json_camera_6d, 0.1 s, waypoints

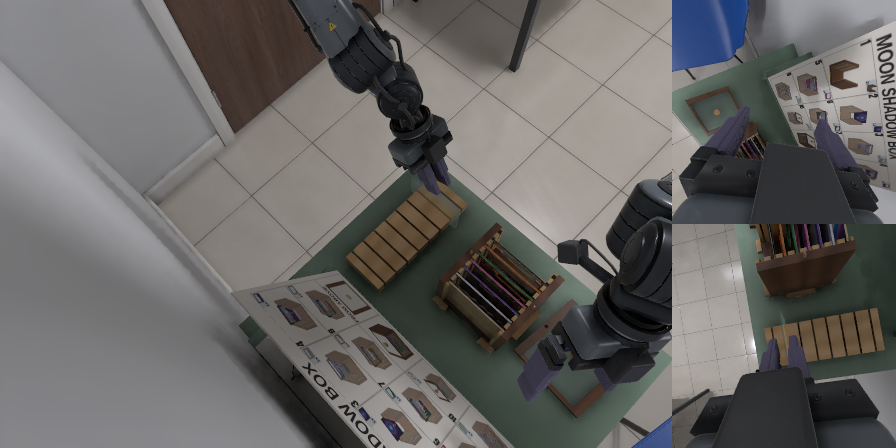R 181 -75 991, 42 63 65, -73 66 -18, 16. L 271 182 642, -15 69 71, -97 4 -24, 94. Base. Camera 1039, -10 -36 -93
{"right": {"position": [0.181, -0.075, 0.991], "rotation": [0.543, 0.403, -0.736, -0.729, 0.662, -0.175], "gripper": 0.016}, "left": {"position": [0.271, 0.182, 0.642], "rotation": [0.194, 0.721, -0.665, -0.969, 0.038, -0.242], "gripper": 0.094}, "base": [0.000, 0.000, 0.000]}

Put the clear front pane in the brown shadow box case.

{"right": {"position": [0.183, -0.069, 1.009], "rotation": [0.542, 0.390, -0.744, -0.724, 0.666, -0.179], "gripper": 0.016}, "left": {"position": [0.271, 0.183, 0.643], "rotation": [0.196, 0.730, -0.655, -0.970, 0.047, -0.239], "gripper": 0.094}, "base": [0.000, 0.000, 0.000]}
